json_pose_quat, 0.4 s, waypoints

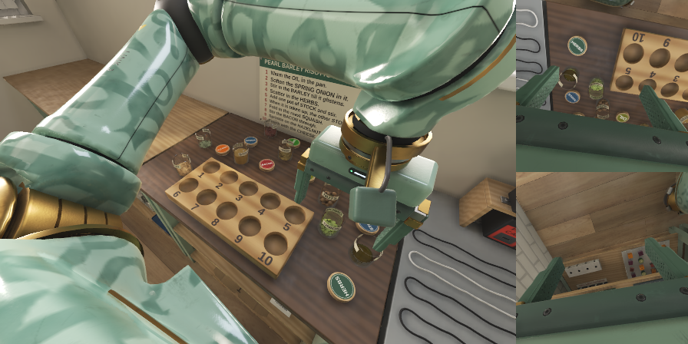R 29 -606 728, 0 -1 -100, -1 100 -1, 110. L 344 61 1070, 1 0 -100, -1 100 0, 110. Base. Head 40 45. Camera 155 51 1312, 54 45 -71, 64 -77 0
{"right": {"position": [0.029, -0.606, 0.728], "rotation": [0.001, -0.005, 1.000, -0.004], "gripper": 0.110}, "left": {"position": [0.344, 0.061, 1.070], "rotation": [0.004, -0.007, 1.000, -0.002], "gripper": 0.110}, "base": [0.000, 0.000, 0.000], "head": [0.699, 0.787]}

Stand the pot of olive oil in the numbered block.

{"right": {"position": [0.029, -0.605, 0.729], "rotation": [0.000, 0.000, 1.000, 0.000]}, "left": {"rotation": [0.004, -0.007, 1.000, -0.003]}, "base": [0.016, -0.072, -0.032], "head": [0.688, 0.789]}
